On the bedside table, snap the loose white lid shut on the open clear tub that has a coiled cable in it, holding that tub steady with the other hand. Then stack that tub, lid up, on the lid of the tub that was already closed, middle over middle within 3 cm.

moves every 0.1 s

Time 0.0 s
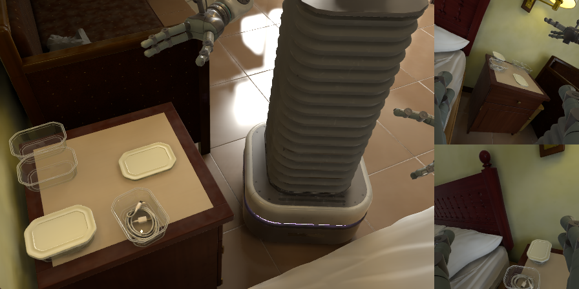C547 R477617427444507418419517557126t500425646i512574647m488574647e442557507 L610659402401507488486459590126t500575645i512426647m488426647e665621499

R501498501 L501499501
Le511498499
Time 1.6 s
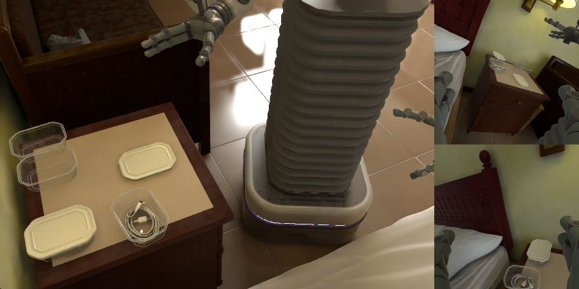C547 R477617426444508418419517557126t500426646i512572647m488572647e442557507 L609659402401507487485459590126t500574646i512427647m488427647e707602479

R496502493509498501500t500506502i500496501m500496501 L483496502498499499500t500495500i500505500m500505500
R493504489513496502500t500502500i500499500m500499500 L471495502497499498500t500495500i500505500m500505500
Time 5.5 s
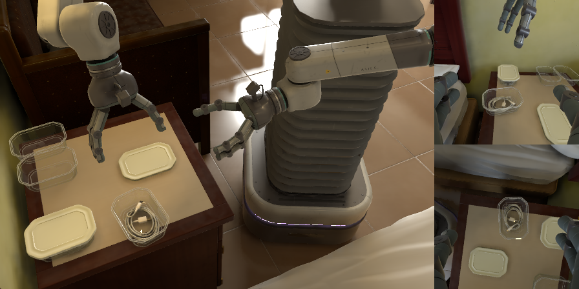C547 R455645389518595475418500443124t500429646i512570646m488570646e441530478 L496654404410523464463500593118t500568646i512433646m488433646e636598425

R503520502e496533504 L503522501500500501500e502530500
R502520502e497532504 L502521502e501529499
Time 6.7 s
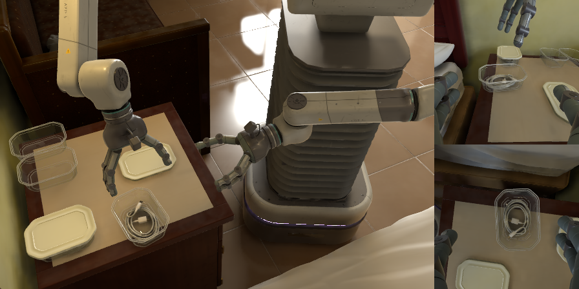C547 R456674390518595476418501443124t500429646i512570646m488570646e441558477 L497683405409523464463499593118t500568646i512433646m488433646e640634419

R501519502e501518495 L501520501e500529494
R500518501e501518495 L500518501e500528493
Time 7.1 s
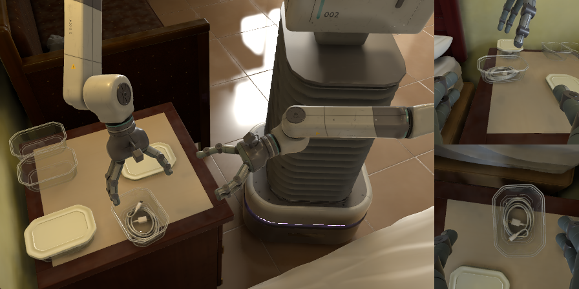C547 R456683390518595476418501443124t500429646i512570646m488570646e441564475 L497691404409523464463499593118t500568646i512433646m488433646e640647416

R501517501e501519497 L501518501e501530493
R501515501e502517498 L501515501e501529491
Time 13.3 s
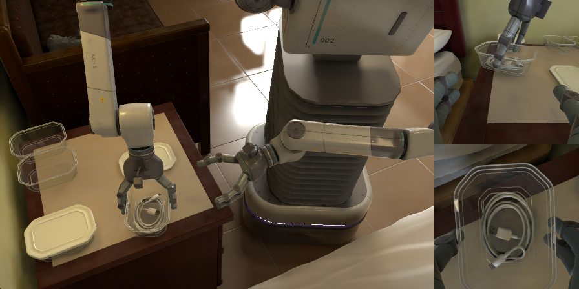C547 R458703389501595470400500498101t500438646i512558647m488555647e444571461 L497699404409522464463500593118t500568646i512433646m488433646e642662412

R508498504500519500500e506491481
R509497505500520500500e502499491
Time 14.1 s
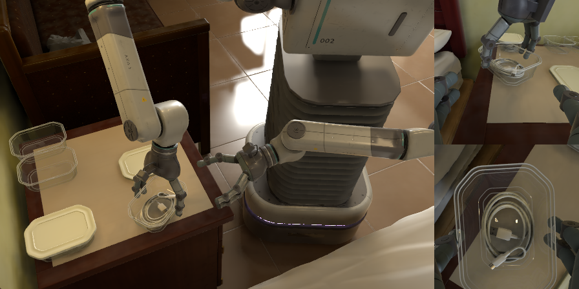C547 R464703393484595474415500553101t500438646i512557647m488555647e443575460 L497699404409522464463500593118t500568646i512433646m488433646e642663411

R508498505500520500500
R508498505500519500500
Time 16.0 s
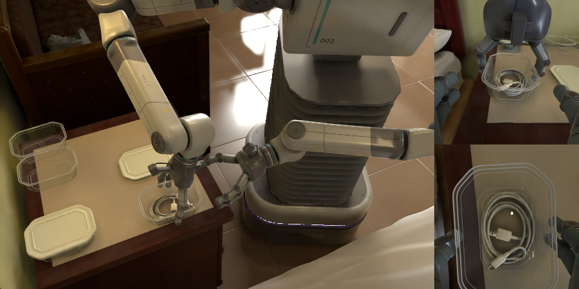C547 R471708397471595489464500593106t500435645i512560647m488557647e439608471 L497699404409522464463500593118t500568646i512433646m488433646e642663412

Rt500498501i500503500m500503500
Rt500493500i500508500m500511500
Rt500489500i500511500m500514500
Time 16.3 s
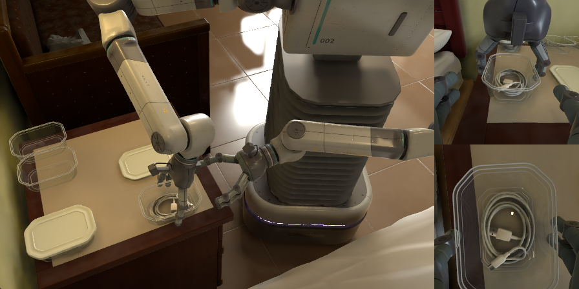C547 R471708397471595489464500593112t500433646i512563647m488560647e439608471 L497699404409522464463500593118t500568646i512433646m488433646e642663412

hold
Rt500497500i500505500
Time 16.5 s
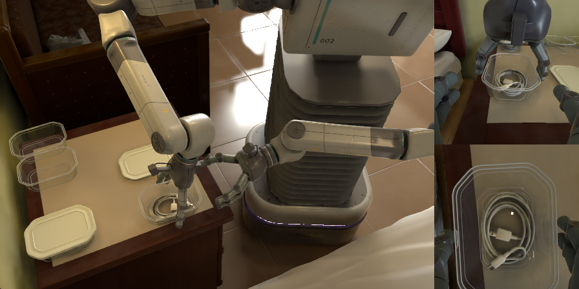C547 R471708397471595489464500593126t500425645i512571647m488571647e439608471 L497699404409522464463500593118t500568646i512433646m488433646e642663412

Rt500502500
hold
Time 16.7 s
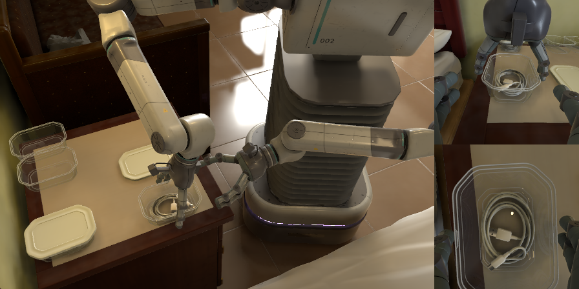C547 R471708397471595489464500593126t500426646i512572647m488572647e439608471 L497699404409522464463500593118t500568646i512433646m488433646e642663411

R500494501
R500488501
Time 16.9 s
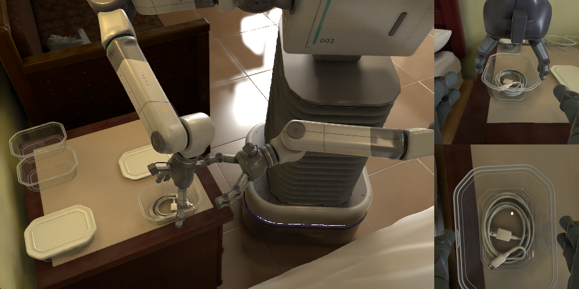C547 R471707397471595489464500593126t500427645i512572647m488572647e439607470 L497699404409522464463500593118t500568646i512433646m488433646e642663411

R500478501
R500466501
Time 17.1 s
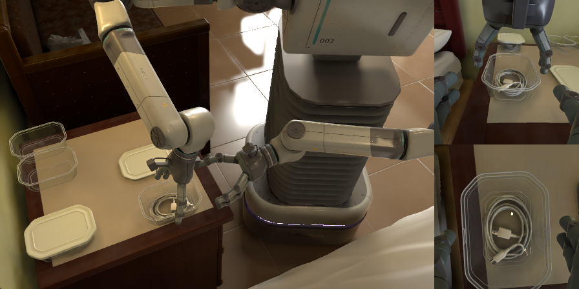C547 R470702397471595489464500593126t500427645i512572647m488572647e438600468 L497699404409522464463500593118t500568646i512433646m488433646e642663411

R497466511500499499500
R488477527501499497500
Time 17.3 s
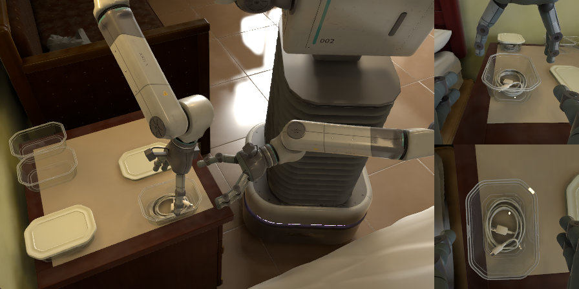C547 R469696400472595488463500593126t500427645i512572647m488572647e440583463 L497699404409522464463500593118t500568646i512433646m488433646e642663412

R479488540502499496500
R477496544501499495500
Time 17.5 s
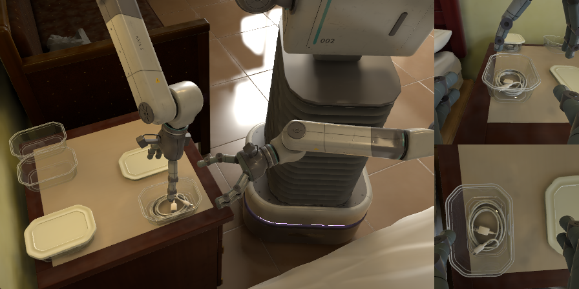C547 R464694409475596489462500592126t500427645i512572647m488572647e445566463 L497699404409522464463500593118t500568646i512433646m488433646e642663412

R477500546501499495500
R477501547502498496500
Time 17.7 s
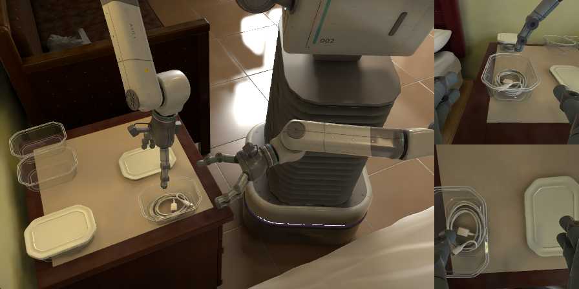C547 R459695419478597490461501592126t500427645i512572647m488572647e449557466 L497699404409522464463500593118t500568646i512433646m488433646e642663412

R478504546502498496500
R479511542502499496500
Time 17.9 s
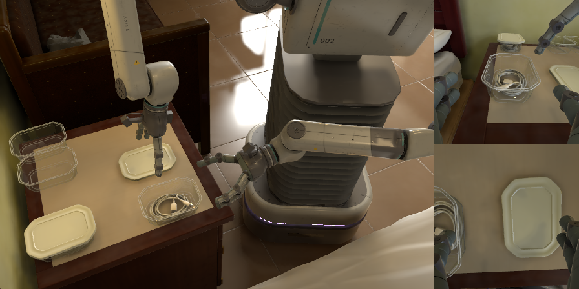C547 R454696429482598491460501592126t500427645i512572647m488572647e453552467 L497699404409522464463500593118t500568646i512433646m488433646e642663412

R483515534502499497500
R489513524501499498500
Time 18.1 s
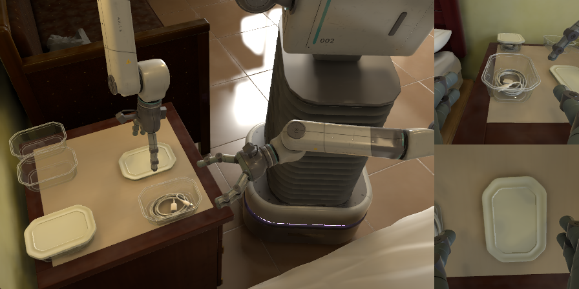C547 R451700435484598492459501591126t500427645i512572647m488572647e453552467 L497699404409522464463500593118t500568646i512433646m488433646e642663412

R494508515
hold
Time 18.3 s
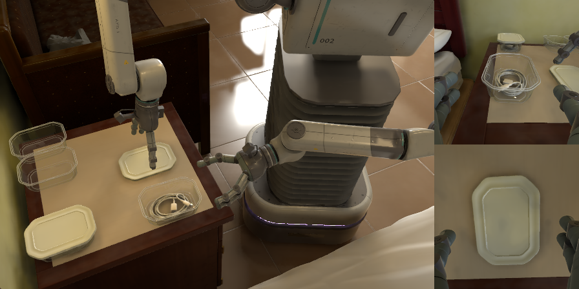C547 R449702438485598492459501591126t500427645i512572647m488572647e452553467 L497699404409522464463500593118t500568646i512433646m488433646e642663411

hold
R501499500
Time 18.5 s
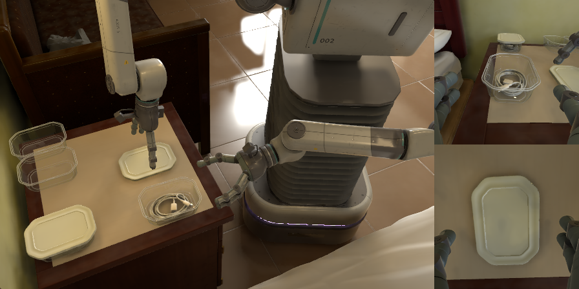C547 R449701438484598492459501591126t500427645i512572647m488572647e452553467 L497699404409522464463500593118t500568646i512433646m488433646e642662411

hold
R501500502501500499500 L499500500t500495500i500505500m500505500
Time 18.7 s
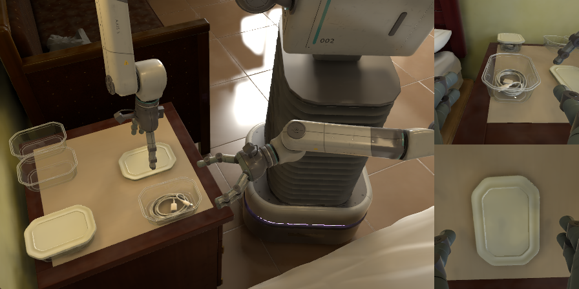C547 R449702438485598492459501591126t500427645i512572647m488572647e452553467 L497699404409522464463500593118t500568646i512433646m488433646e642662411

R501502502502500496500 L496504500t500495501i500504501m500504501
R501506500503500494500e497506487 L493509500t500498500i500502500m500502500
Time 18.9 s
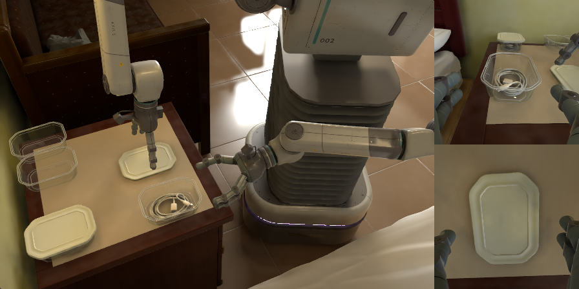C547 R449703438488599494459500591126t500427645i512572647m488572647e452553464 L496701404409522464463500593111t500564646i512436647m488436647e641663412

R499510499504500493500 L490514499i500501500m500501500
R499513500504500492500 L486516499t500498501i500504501m500504501
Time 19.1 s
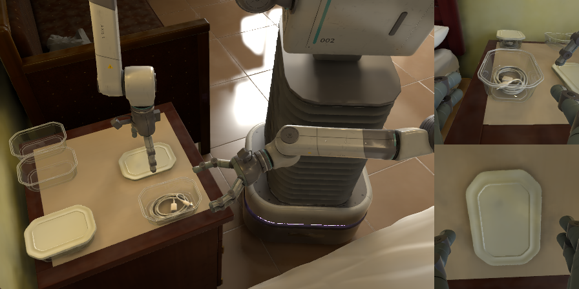C547 R449706438493600498459499591126t500427645i512572647m488572647e451555464 L493705403409522464463500593111t500565646i512437647m488437647e638664414

R500514500503500493500 L483518498t500499500i500501500m500501500
R502514500502500495500 L481517496t500497500i500503500m500503500
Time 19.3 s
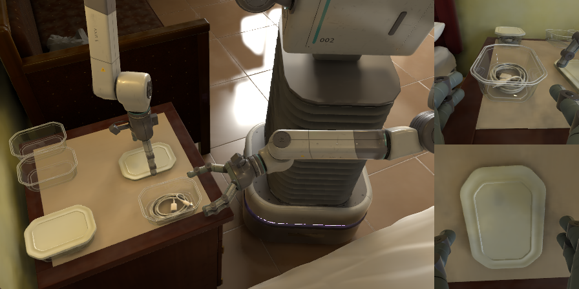C547 R449709438499600500459500591126t500427645i512572647m488572647e447560469 L489709403409522464463500593108t500563646i512438647m488438647e634665417

R502511500 L483512495501500499500t500500499i500500499m500500499
R501509500 L487506496t500498500i500501500m500501500
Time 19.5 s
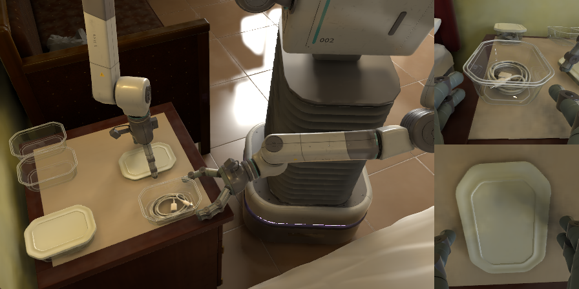C547 R449712437500600500459500591126t500427645i512572647m488572647e446564469 L485712402410523464463500593106t500562646i512439647m488439647e629665420

R501508501 L490502497t500501500i500499500m500499500
R501507501 L493500498t500501500
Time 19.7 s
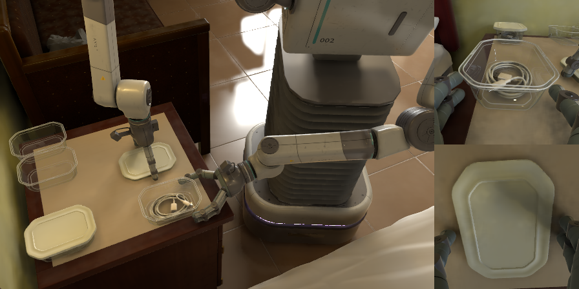C547 R449714438500600500459499591126t500427645i512572647m488572647e445566469 L483712401409523464463500593107t500562646i512439647m488439647e626665421

R500503501 L496498499
hold
